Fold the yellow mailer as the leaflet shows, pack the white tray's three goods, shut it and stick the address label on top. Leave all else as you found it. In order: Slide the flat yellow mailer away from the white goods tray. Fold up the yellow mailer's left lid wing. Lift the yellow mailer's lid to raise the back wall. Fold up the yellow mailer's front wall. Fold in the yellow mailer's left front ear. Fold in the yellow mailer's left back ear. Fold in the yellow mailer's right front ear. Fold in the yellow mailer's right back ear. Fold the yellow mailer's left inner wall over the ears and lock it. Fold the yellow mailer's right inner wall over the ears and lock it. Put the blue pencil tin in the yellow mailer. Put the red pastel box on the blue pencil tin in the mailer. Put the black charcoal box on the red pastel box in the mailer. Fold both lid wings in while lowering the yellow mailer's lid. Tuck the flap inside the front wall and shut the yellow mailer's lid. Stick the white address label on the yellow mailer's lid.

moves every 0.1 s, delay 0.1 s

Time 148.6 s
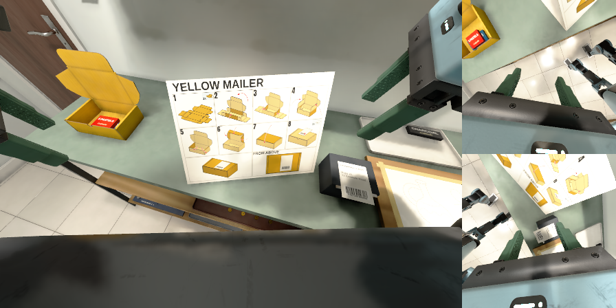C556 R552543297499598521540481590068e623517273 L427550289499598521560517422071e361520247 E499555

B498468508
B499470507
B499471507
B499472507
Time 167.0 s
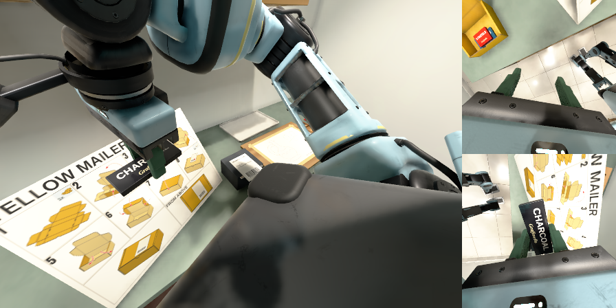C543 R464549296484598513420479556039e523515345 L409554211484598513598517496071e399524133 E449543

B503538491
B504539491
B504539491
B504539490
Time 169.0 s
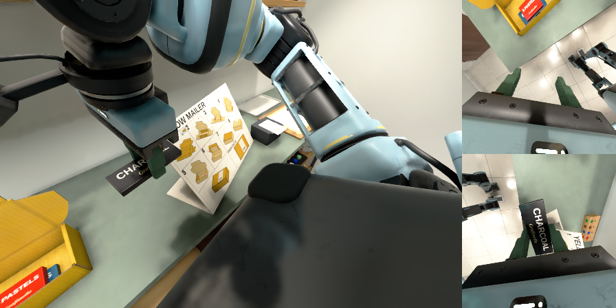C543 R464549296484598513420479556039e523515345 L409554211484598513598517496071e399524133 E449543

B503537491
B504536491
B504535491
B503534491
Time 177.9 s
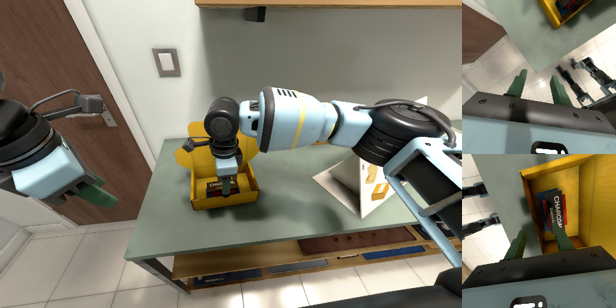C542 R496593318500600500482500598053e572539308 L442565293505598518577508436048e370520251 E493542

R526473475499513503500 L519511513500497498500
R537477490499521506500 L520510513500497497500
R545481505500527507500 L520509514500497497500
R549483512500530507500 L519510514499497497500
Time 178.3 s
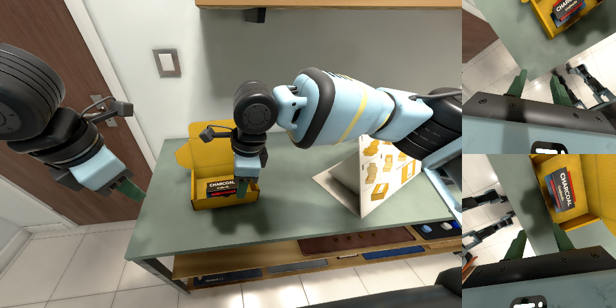C542 R510583313492600502511499599053e591535303 L450570299508598518580504440048e375520259 E493542

R549484513501530507500e555498474 L519510513499497497500
R548484514502530508500e551496470 L519511513500497497500
R545484513503527507500 L518510512500498498500
R529490508502517504500 L511505508
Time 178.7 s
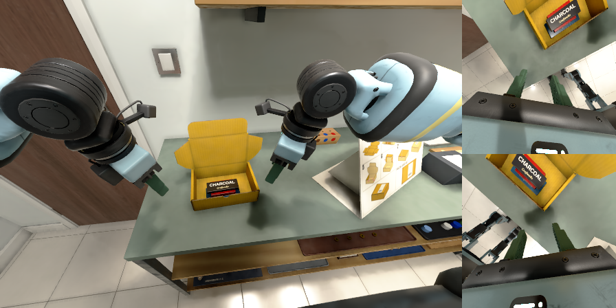C542 R531575318483598511552500585053e613534291 L458574305511598517582501443048e381521266 E493542

L503502502500499499500
hold
hold
hold
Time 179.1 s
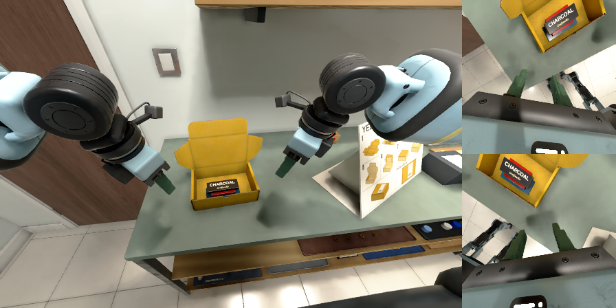C542 R534575319483598512556500583053e616534289 L459575305512598517583500444048e382522266 E493542

R501500500
R501500500 L501499500
L501499500
L501500500
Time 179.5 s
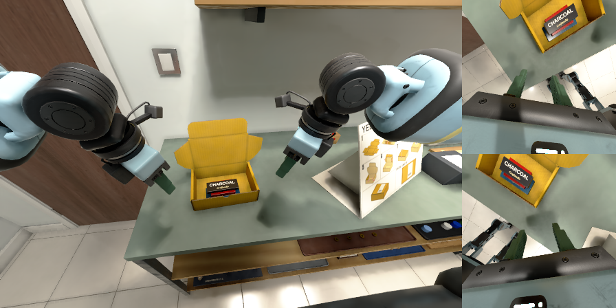C542 R534575319483598512556500583053e615534289 L460574305512598517583500444048e382522267 E493542

hold
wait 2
R492496520499500500495 L503495519499500500500
R483492540498500500500 L506491539e519495515
R479491550498500499500 L507491548498500500500
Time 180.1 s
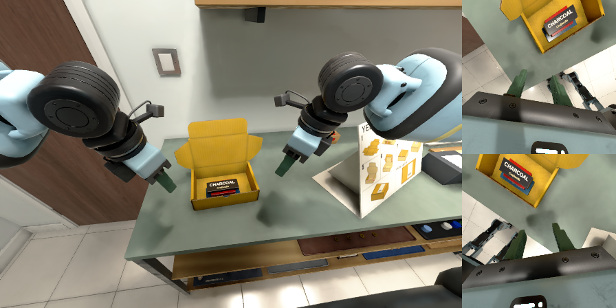C542 R531573325483598511556501583048e610534294 L461573311512598516583499444048e385521270 E493542

R481492549498500499500 L505492546498500500500
R484495545e467496517 L502495541
R487499542e471496513 L499499539
R490503542 L495503538500500500500
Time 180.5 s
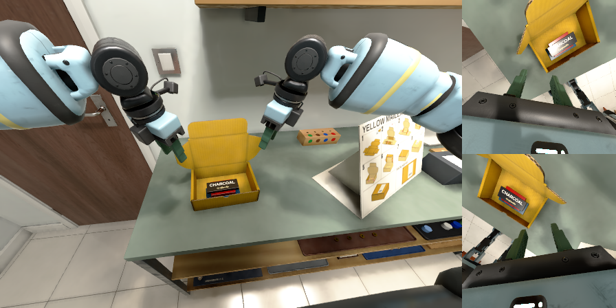C542 R524571345484598508556503583048e595532301 L462570330512598514583498444048e395522277 E493542

R492506538 L494506534
R496504523 L496504521
R499501508
hold
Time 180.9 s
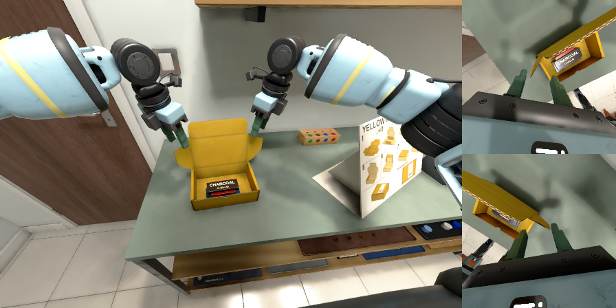C543 R521572357484598508556503583048e588533303 L460572341512598513583497444048e399524280 E493542

R500500499
hold
L500501501
hold
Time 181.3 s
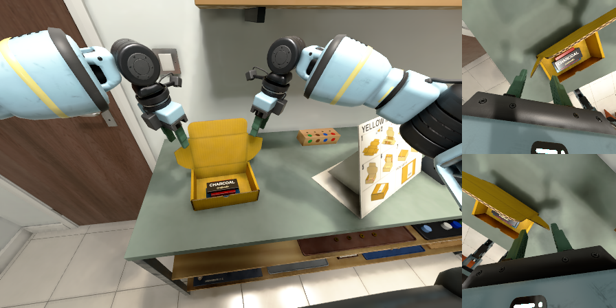C542 R521572357484598509556502583048e588533304 L460572341512598514583498444048e398524280 E493542

R499500500
hold
hold
hold
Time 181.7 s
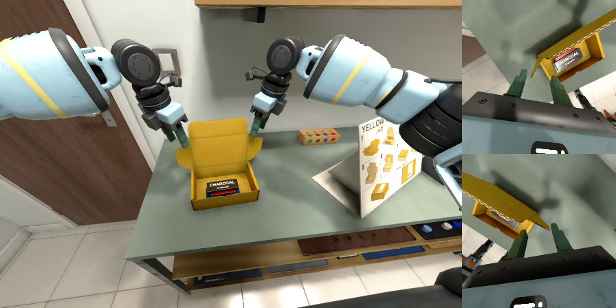C542 R521572357484598509556502583048e588533304 L460572341512598514583498444048e398524280 E493542

R500507500 L500506500
R501513500 L499513501
R502516500 L498516502
R501515500 L499515502e498505500
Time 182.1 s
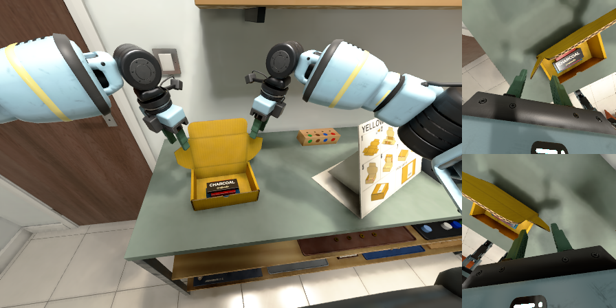C542 R521576357484598509556502583048e589535304 L460575341512598514583498444048e398526281 E493542

R501516499 L499515501e499505501
R501514499 L499514501e499505501
R501509500 L499509501e499503500
R500503500 L500503500
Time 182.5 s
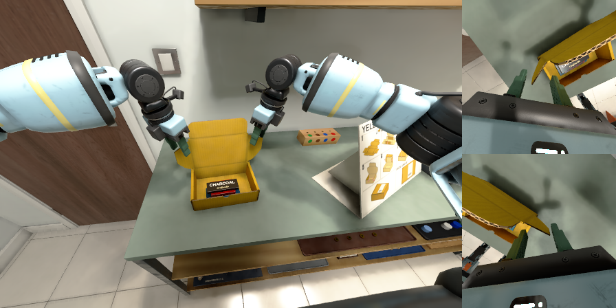C542 R522582357484598509556502583048e590538304 L460582342512598514583498444048e397528281 E493542

hold
hold
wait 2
R500499500
R500499499 L499500500
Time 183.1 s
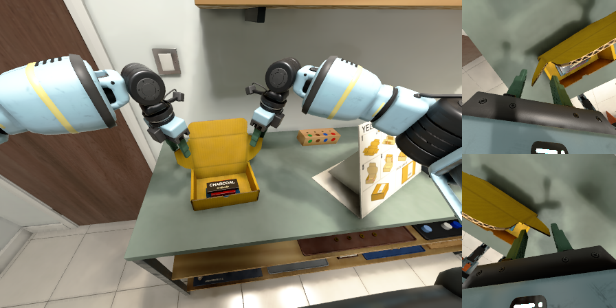C542 R522582357484598509556502583048e590538304 L460582342512598514583498444048e397528281 E493542

hold
hold
hold
R499500497500500500460 L502500500500500500460
R497499494500500500460 L503500500500500500460
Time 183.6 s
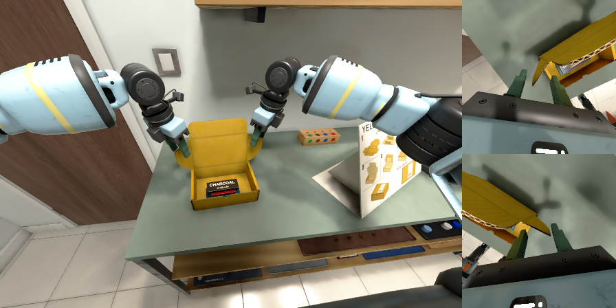C542 R522582357484598509556502583048e590538304 L460582342512598514583498444048e397528281 E493542

R497499493500500500460 L503500499500500500460
R497499493500500500472 L503499499500500500472
R497499493 L503499499
R498500494 L502500500
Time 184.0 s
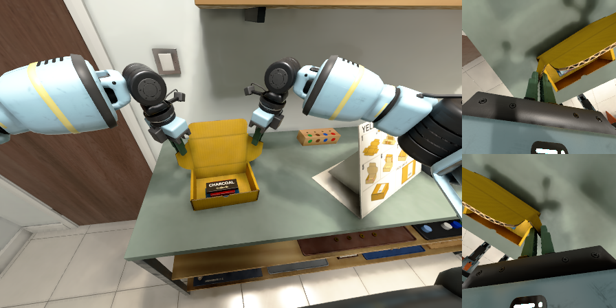C542 R520582354484598509556502583002e591538303 L461582342512598514582498443002e398528281 E493542

hold
hold
hold
R497500497500508501500e501494499 L503500498501492500500
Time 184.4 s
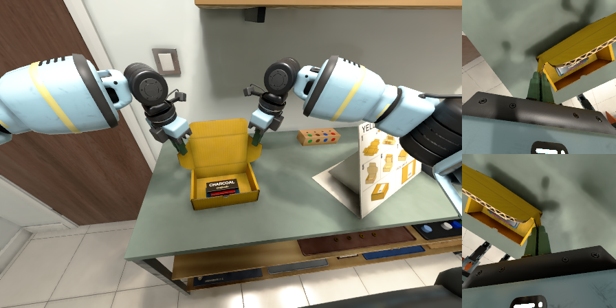C542 R520582353484598509556501583002e591538303 L461582342512598514583498444002e398528281 E493542

R496500494501517501500 L505500496502483500500
R495500493502522501500 L506500496503479500500
R495501494501523501500 L507500496503477500500
R495501494502524501500 L507500496504476500500
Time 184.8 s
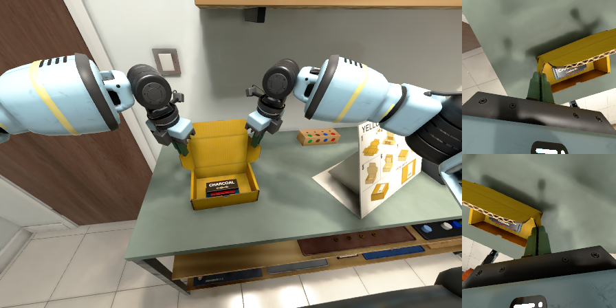C542 R519582351487598516575499566002e592536303 L463582340507598519594500466002e399526281 E493542

R495502493503524502500 L507501496505476500500e506490500
R495503491505524503500 L508502495507476500500e508487500
R495504490507525504500 L508503493509476500500
R496506488509523505500 L508504490513477499500
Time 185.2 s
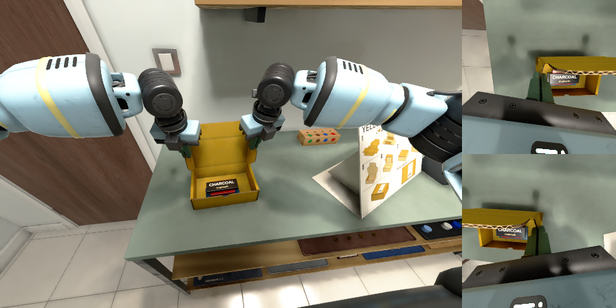C542 R517583347492596528594498535002e592534302 L466583338498596528600501502002e403521282 E493542

R498508486513520506500 L507507489516480499500
R501513484518514507500 L506511486521487501500
R503517482522508507500 L505515483525493503500
R504521481524503507500e512517496 L504518482526496504500
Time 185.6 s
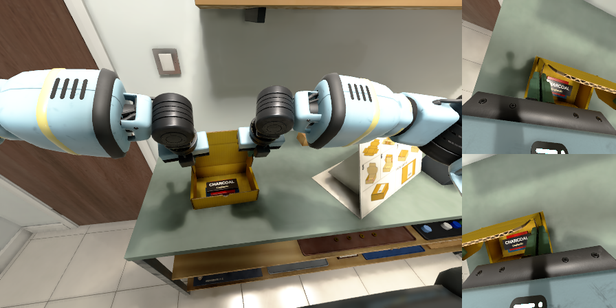C542 R516586342493584554599502510002e597537301 L469586332488584552597497526002e405520282 E493542

R504523482524501506500e508521498 L503520483526498505500
R504524485524500505500e503528500 L503521486525499505500
R504524488523500505500e498533501 L502521488525500505500
R504525490523501505500e494536502 L502521491524500504500
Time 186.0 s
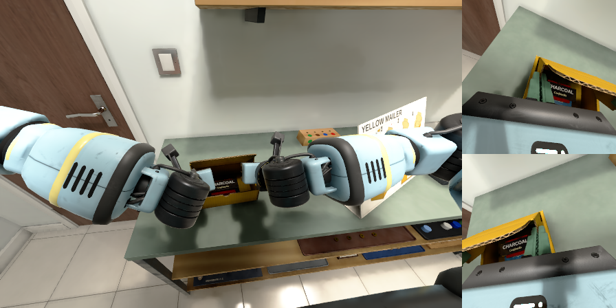C542 R517594335487555582599507511002e598549301 L470595326482556581596493526002e416526288 E493542

R503524492521501504500e491536501 L502520493523500504500
R502516494513500503500e494524499 L501513495515499502500
R502508498504500501500
L500500500501500500500
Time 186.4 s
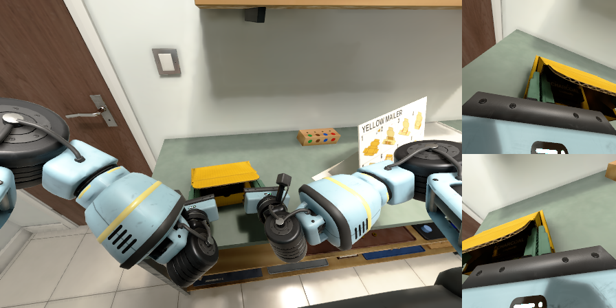C542 R518601331484530594599509514002e595558301 L471601322480531593597491524002e426535292 E493542

R501503500
hold
R501503500498500499514
hold
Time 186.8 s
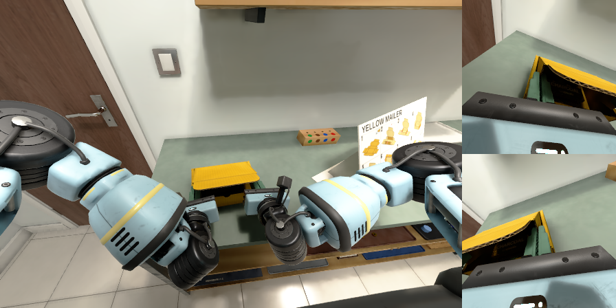C542 R518601331484530594599509514002e596559301 L471601322480531593597491523002e426536292 E493542

R501501500499500500500
hold
R500500500
R501497492
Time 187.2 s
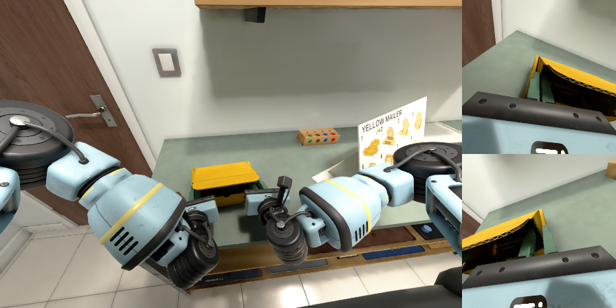C542 R518601331484531594599509514016e596559301 L471601322480531593597491523002e426535292 E493542

R504493483500501500500
R512491483500504500500e500501499
R521490490500509499500e502498499
R532490504500514499500e510496496
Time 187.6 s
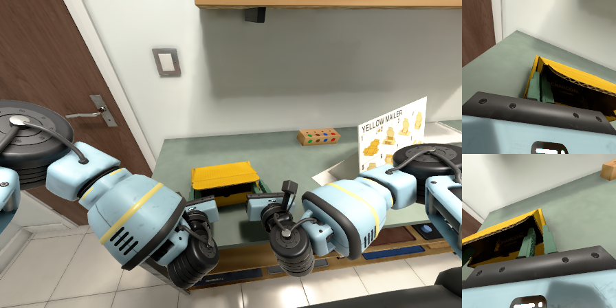C542 R521598325488531594599509509016e597559301 L471601322480531593597491523002e426535292 E493542

R540491515500517500500e518495492
R529495513500512500500
R512497505500505500500
R501500501
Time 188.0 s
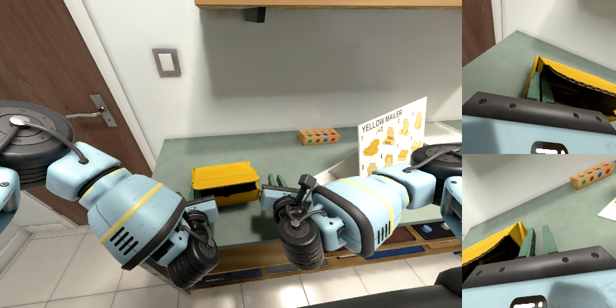C542 R534595329506531595599509491016e602557298 L471601322480531593597491523002e426535292 E493542

hold
R500500501499500500540
R508495507492498496500
R515488512483496491500
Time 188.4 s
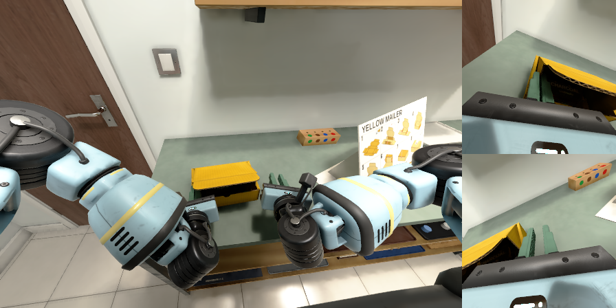C542 R535595330506533594599508490031e604555297 L471601322480531593597491523002e426535292 E493542

R513485510476492488500e529473483
R505484504472488487500e523479485
R499484499470484486500e512475491
R496484496470480485500e506470495
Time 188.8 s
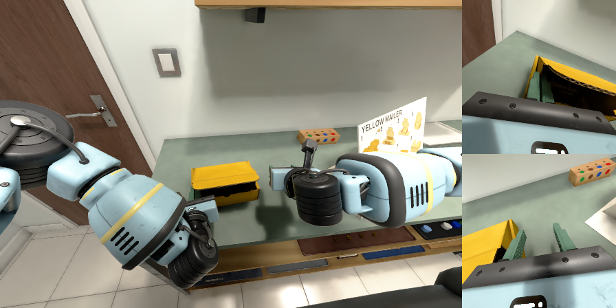C542 R539589333504564577599488505056e614544292 L471602323480531593597491524002e426536292 E493542

R494483493471475485500
R491483490474471486500
R488486486477468488500
R486487484479466489500
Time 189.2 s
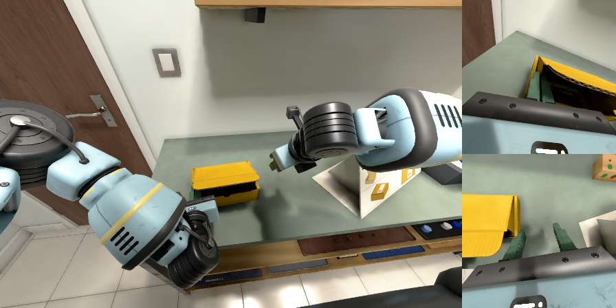C542 R536581330498589545585478548056e612535291 L471601323480531593597491524002e426535292 E493542

R485487483481464490500
R485488483482464491500
R481489481483464492500e476491514
R475491478484464492500e468492517
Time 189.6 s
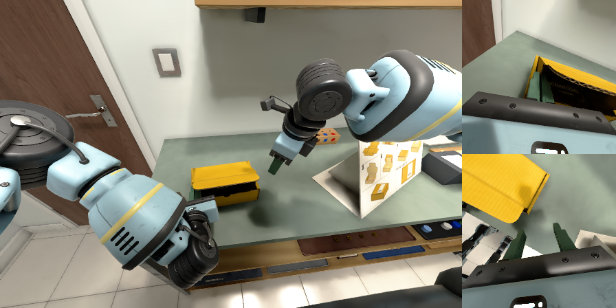C542 R529576323495599515546489588056e604531296 L471601323480531593597491524002e426535292 E493542

R466498475489466493500e462495519
R457507473495471497500e459498518
R451512473498476499500
R450513472499478500500
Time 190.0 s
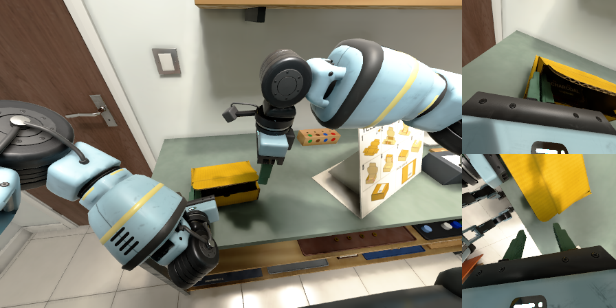C542 R513576312500600500499500600056e587529303 L471601322480531593597491524002e426535292 E493542

R463510480500485501500
R483505491501493501500
hold
hold
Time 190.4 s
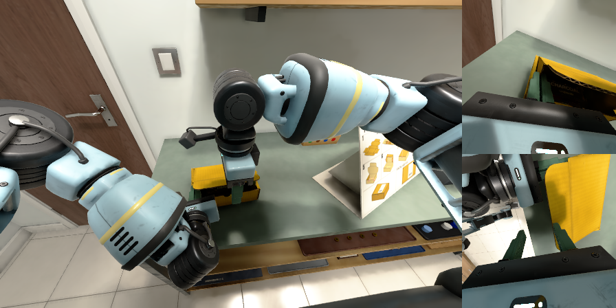C542 R501579305500600500481500598056e578531306 L471601322480531593597491524002e426535292 E493542

hold
hold
R500500505498500499500 L500500500500500500514
R500501510496499499500
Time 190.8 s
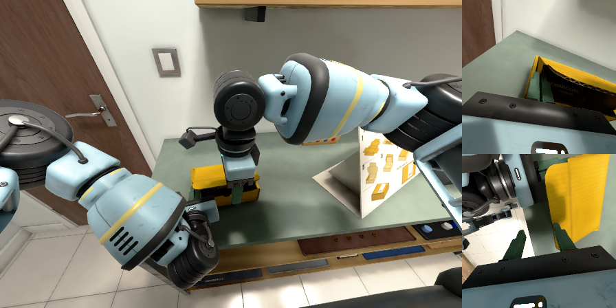C542 R501579306500600500481500598056e577531306 L471601322480531593597491524004e426535292 E493542

R500501513495499499500
R500502512495499499500 L500500499
R500502507 L502496491
L502493483500499500500e504499501
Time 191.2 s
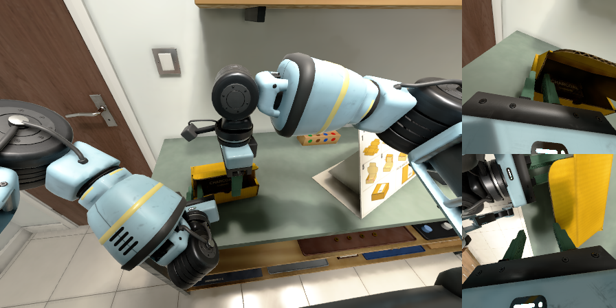C542 R501579310502600493480507598056e576532306 L471601322480531593597491524016e426535292 E493542

L496490481500496500500e504499500
L485489484500491500500e501497499
L468490493500485500500e495489497
L456492502499483499500e484481494
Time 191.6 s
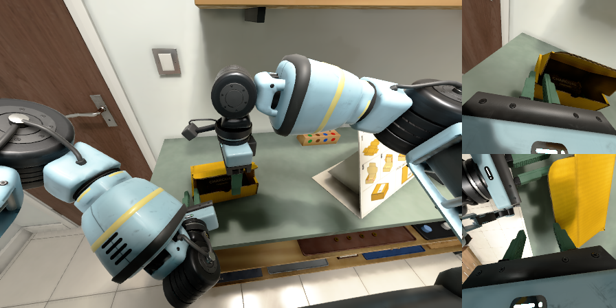C542 R501580311502600493480507598056e576533307 L467597315472531591594491532016e426533292 E493542

L456495511494489493500e460476487
R500501500 L465498518488497485500e438476477
R500505498499500500500 L477501521483504479500e426478466
R501509496e500505501 L488502522480509474500
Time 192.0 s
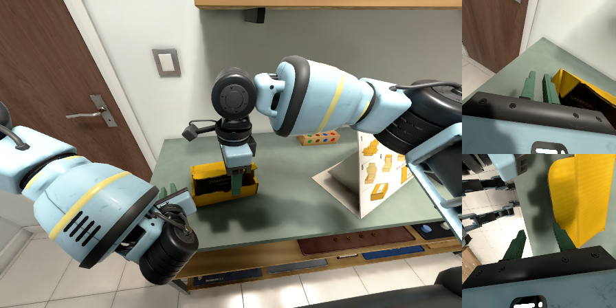C542 R501581311502600493480507598056e576534307 L450596321466546582587483545016e403524283 E493542

R502512494498500499500 L496503521478511472500e426508454
R501507495498500500500 L498498523478512471500e436522455
R501513494497500500500 L499503521478511472500e456526466
R500511495497500499500 L503500521480509474500e476524481
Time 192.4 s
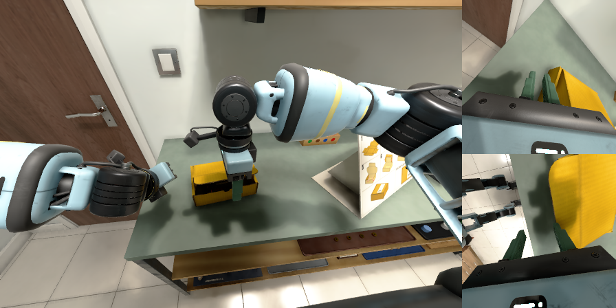C542 R501584308502600490480510597056e577535307 L448596329504577563582461541016e377529265 E493542

R501510496497500499500 L507500520480508476500e487531493
R501510496496500499500 L510501520479508476500e497539504
R501510496496500499500 L512501520478508476500e507542513
R501510496496500499500 L518500520478508476500e517541519
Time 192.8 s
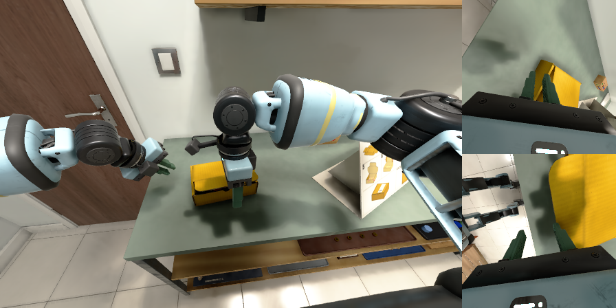C542 R502588306503599486480515597056e577538307 L451595338540584536570447547016e375544265 E493542

R501511496495500500500 L526501519477508476500e529536527
R501512496495500500500 L535502515480506479500e535527529
R501512497495500499500 L547504509487504486500e535517526
R500512498496500499500 L554506503494502493500e532510522
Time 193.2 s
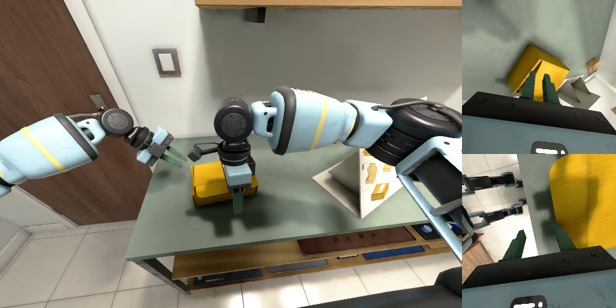C542 R502593304504598479480521596056e576542307 L463596346568573505557442558016e389556277 E493542

R500513498496500499500 L553509500497502497500e530508518
R500513498496500499500 L540512500498501498500e524508513
R500513498496500499500 L520516500
R500514499496500499500 L505515500
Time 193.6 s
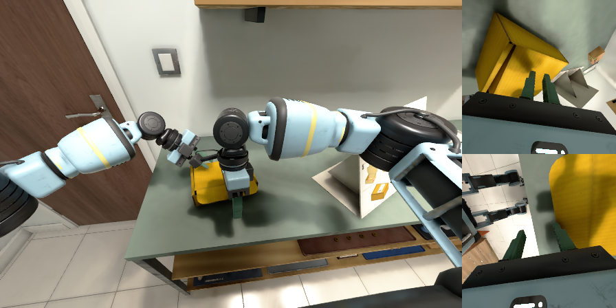C542 R502598304506596473481528594056e575545308 L483600346572569500556442559016e399560283 E493542

R500515501496500499500 L499509500500500500500
R500516503495500499500
R499517504494500499500
R499514503495500499500
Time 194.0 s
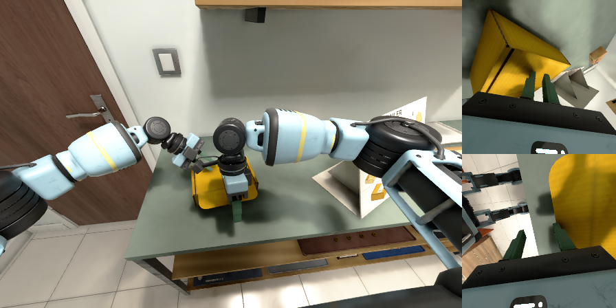C542 R502605304507594466481535592055e573551308 L483602346573569500555442559015e399561283 E493542

R499508502
R500504501
hold
hold
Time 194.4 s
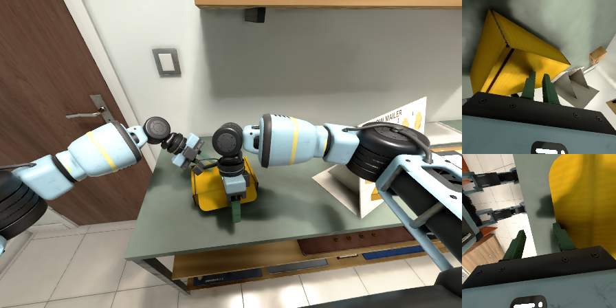C542 R502607305508593464482537591056e573552308 L483602346573569500555442559015e399561283 E493542

hold
R501501495494499499500
R503501490489497498500 L499504502500499501500
R504501488487496497500 L497500508500497501500
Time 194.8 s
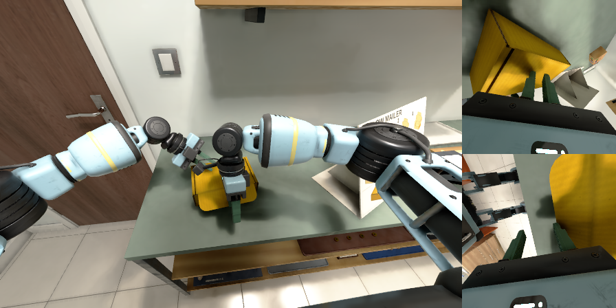C542 R502607304509591459481542589056e572553308 L483602346573569500555442559015e399561283 E493542

R503499490488497497500 L495496516500495501500
R501499494492498499500 L497496526500496500500
L502499532
R501500500 L505508528
